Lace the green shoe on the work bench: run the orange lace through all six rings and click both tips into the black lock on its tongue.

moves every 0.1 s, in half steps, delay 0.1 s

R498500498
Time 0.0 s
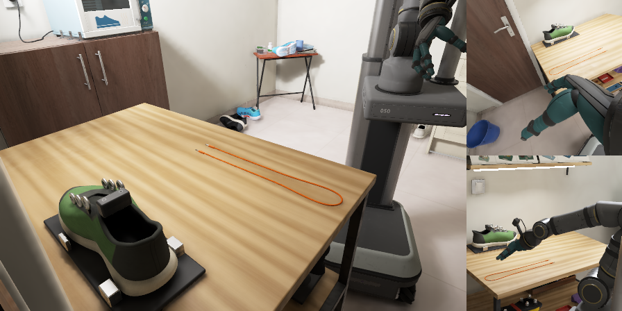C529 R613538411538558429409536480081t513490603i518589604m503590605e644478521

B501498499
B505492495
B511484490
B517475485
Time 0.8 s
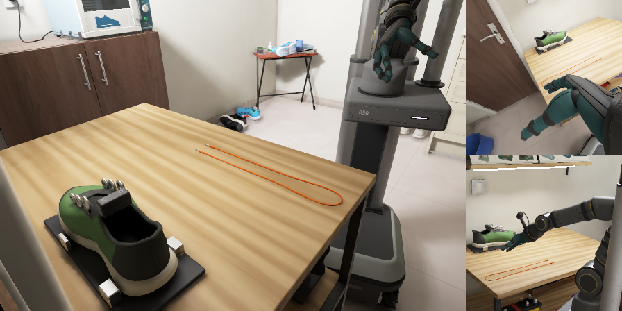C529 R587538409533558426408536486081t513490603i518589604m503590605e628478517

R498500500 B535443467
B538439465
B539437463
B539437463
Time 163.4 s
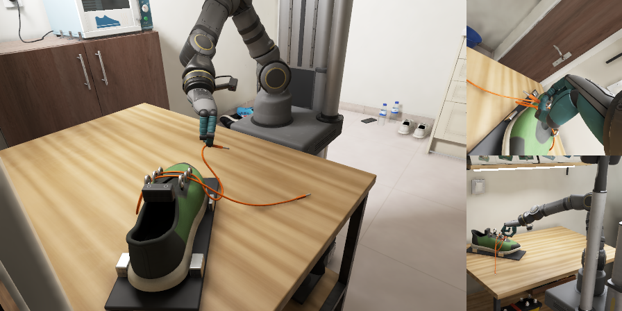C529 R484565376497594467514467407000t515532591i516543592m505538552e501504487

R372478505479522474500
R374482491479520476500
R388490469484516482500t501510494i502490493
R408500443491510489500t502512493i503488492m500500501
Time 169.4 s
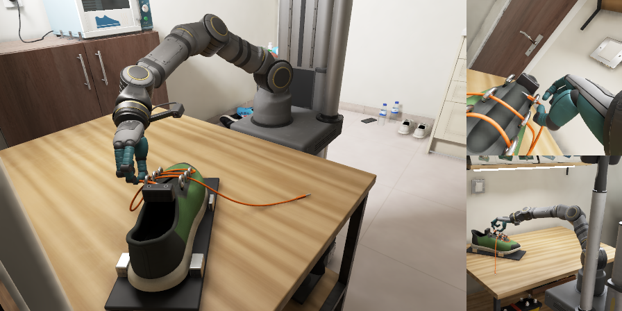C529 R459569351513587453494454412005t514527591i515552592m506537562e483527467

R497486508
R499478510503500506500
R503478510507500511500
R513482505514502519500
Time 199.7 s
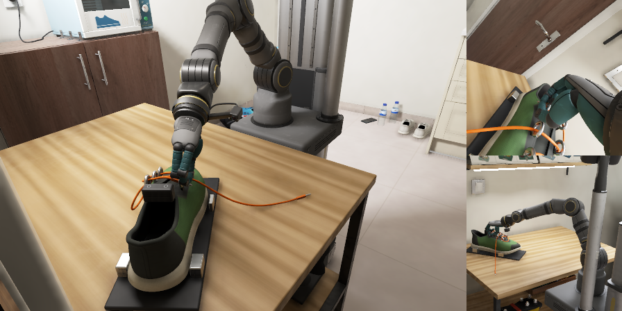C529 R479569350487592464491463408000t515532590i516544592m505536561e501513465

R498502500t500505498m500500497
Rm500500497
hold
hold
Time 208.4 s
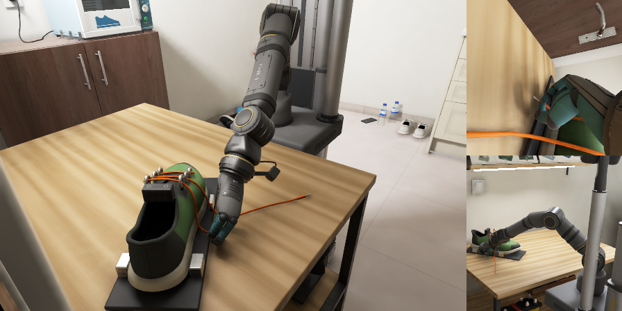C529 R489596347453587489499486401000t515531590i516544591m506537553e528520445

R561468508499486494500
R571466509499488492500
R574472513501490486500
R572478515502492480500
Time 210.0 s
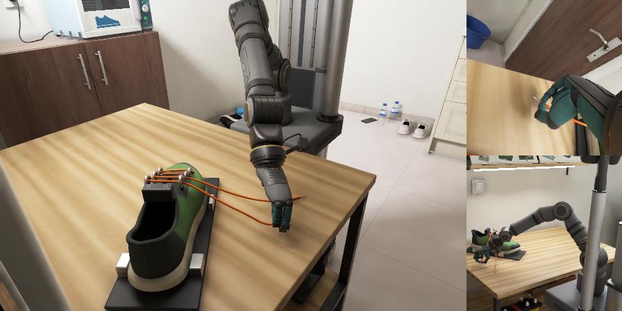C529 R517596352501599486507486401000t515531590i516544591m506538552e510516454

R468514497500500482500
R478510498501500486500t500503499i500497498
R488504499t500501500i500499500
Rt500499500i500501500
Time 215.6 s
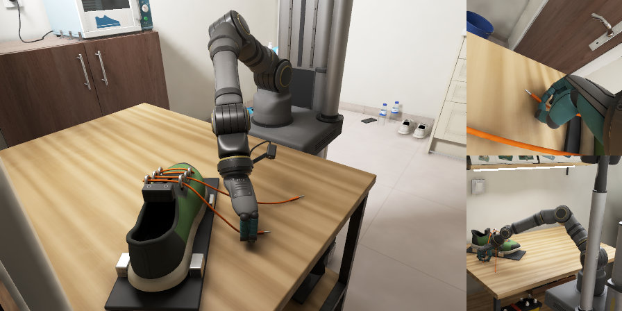C529 R504599351501600491510491401000t515532590i516544592m506536561e497525453

Ri504483487m500500497
Rm500500497
hold
Rm500500497
hold
Rm500500497
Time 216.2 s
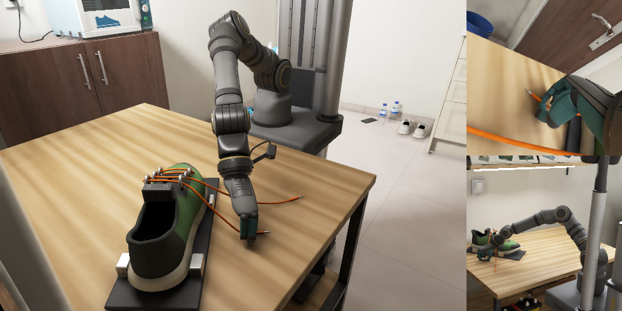C529 R504599351501600492510491401000t515533590i516544591m506536556e497525453

R500498500
R498488500500500502500m500501498
R494468499499500508500
R488442497496502521500t502514492i503486491
R479424494496502535500t501510495i502490494m500501499
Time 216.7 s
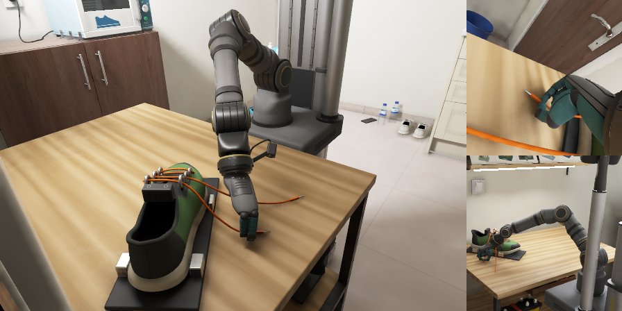C529 R504598351500600492510492401000t515533590i516544591m506537553e498524454

R471414491495502549500t501508496i502492495
R465408490496504557500t501509495i502491494
R463406488494504561500t501510495i502490494
R461406488492504563500t502512493i503489492e561474504
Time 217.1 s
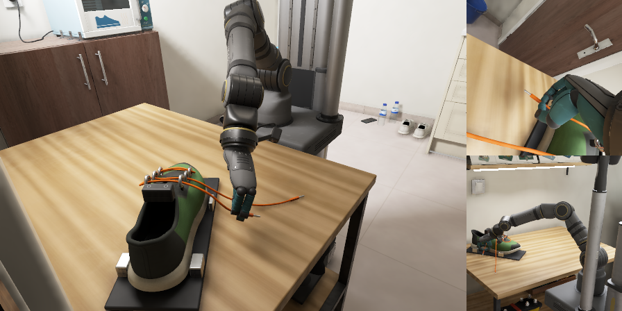C529 R498584349474596489511491401000t515532590i516544592m506538552e509516455

R458408486492504563500t502514492i503487491
R453412489493504565500t502515490i503485489
R448414487493504565500t503517489i504484488
R445420490493504565500t503519487i504483486
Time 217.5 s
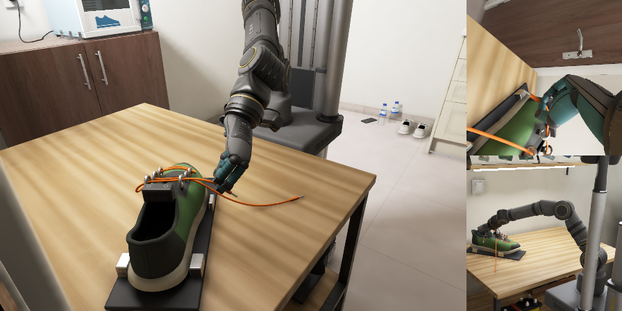C529 R490567347440579486512491401000t515532590i516544592m506538552e518512455

R440422488494504563500
R438434488494504561500
R434454489494504559500t503518488
R437478490494504555500
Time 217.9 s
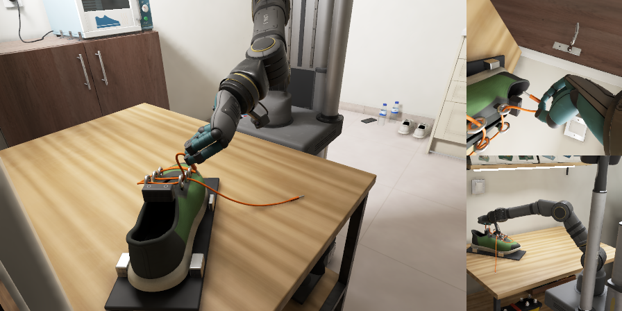C529 R479552345414549485513493401000t515533590i516544592m506538552e523512454

R441502492495504549500
R451514493496502539500
R463516494497500526500
R478510496497500514500t502516490i503485489
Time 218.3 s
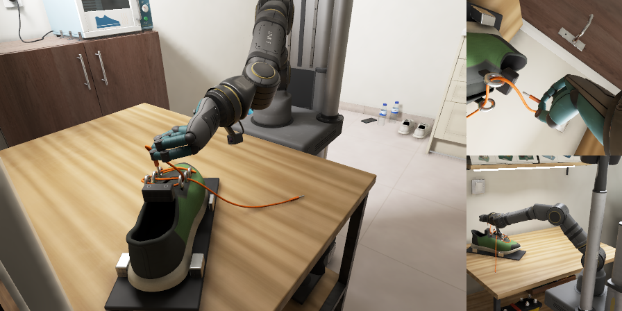C529 R468550343403521486513493401000t515533590i516543592m506538552e525516449

R490504499499500506500t502512493i503489492
Rt501508496i501492495
R498500502t501506497i501493496m500500501
Rt500504498i500495497m500499502
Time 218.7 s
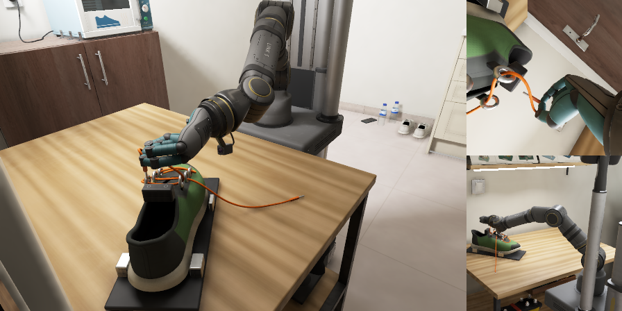C529 R465551342402514486513493401000t515532591i516544592m506538552e525518448

Rt499505497i498495497m500499503
Rt500506497
R498500502492502501500t501505498i501495497
R498502502484506502500m500500501
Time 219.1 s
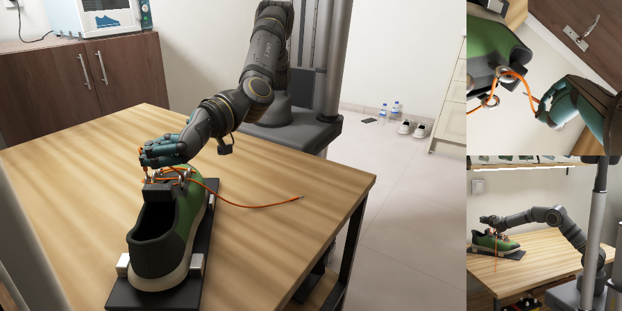C529 R465551342402514486513493401000t514532591i516544592m506537555e525518448

R496506502474512503500t501506497
R496506502466516503500i501494496
R496504504466514503500t501507496
R498504504472512503500t502508496i502493495m500500499
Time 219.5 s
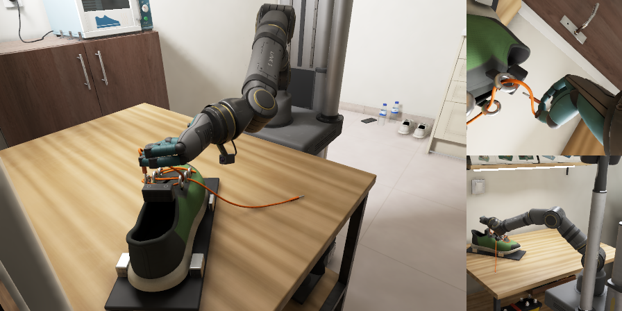C529 R465551343401511490508480402000t514532591i516544592m506537556e525521445

R498500502482506504500i502492495
Rt502509495
Rt501506497i501494496
Rt501505498i501496498
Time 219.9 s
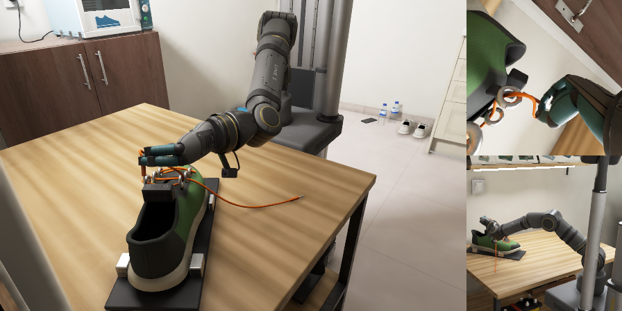C529 R465552343401508493503467406000t514532591i516543592m506537555e526524443

R498500502i501495497m500500501
Rt501506497
R498500502504498498500i501494496
R500500502510496497500t501507497i501493496
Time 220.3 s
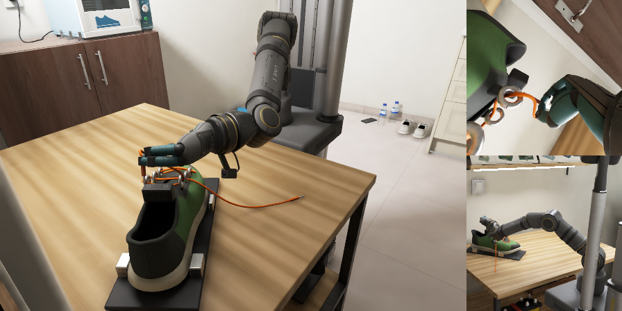C529 R465552343401508493504467406000t514532591i516544592m506537555e526524443

R500500502518490496500t501508496
R500500502523486494500i502492495m500500499
R498500502523486494500t502509495
R498500500517490494500i502491494m500501498
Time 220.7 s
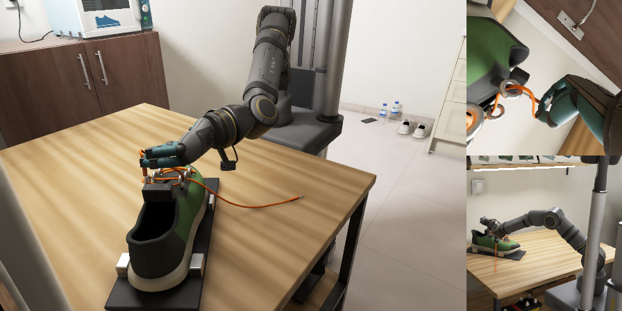C529 R465552343401512488509478403000t514532591i516544592m506537555e526521445

R498500500510494497500
hold
hold
Rm500500499
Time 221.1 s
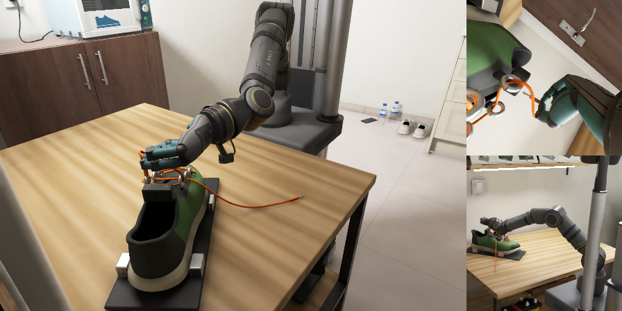C529 R465553343402514486512484402000t514532591i516544592m506538554e525519447

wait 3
R498502502
R498506502
R498512502
R498512502
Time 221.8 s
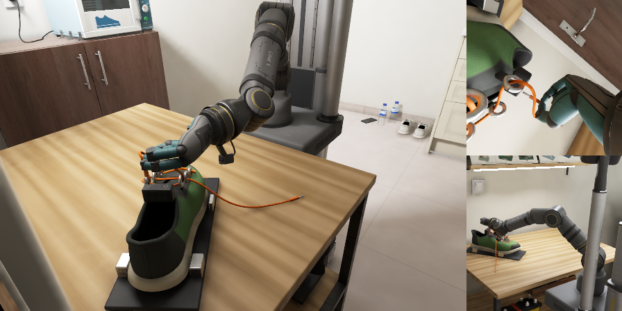C529 R465553343402514486512483402000t514532591i516544592m506538553e525519447

R500510500
R500504500
R500502500502500500500
hold
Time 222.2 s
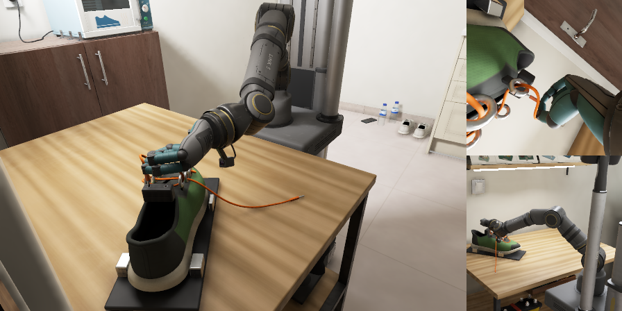C529 R465555343402514486512483402000t514532591i516544592m506538553e525520446

hold
Rt502510494i502490493
Rt502512493i502488492
Rt502515491i503486490
R498502500t503517489i503485488
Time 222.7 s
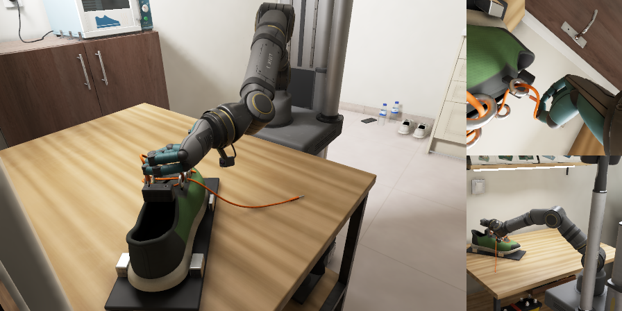C529 R465555343402514486512484402000t514532591i516543592m506538553e525519446

R498504500t503518488i504483487
R498508500t503519487i504483486
R498514502
R498518502
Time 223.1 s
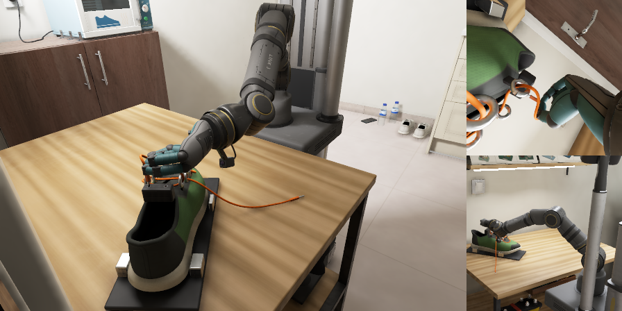C529 R465555343402514486512484402000t514533591i516543592m506538553e525520446

R498520500
R498518500
R498518500
R498518500i504482486
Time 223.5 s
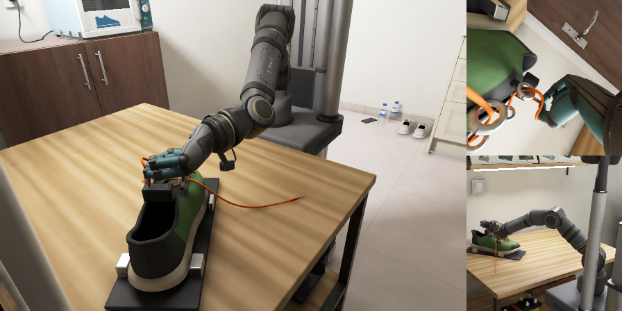C529 R465557343402514486512484402000t514533591i516544592m506538553e525520446

hold
hold
R498506500
R498504500
R498500500
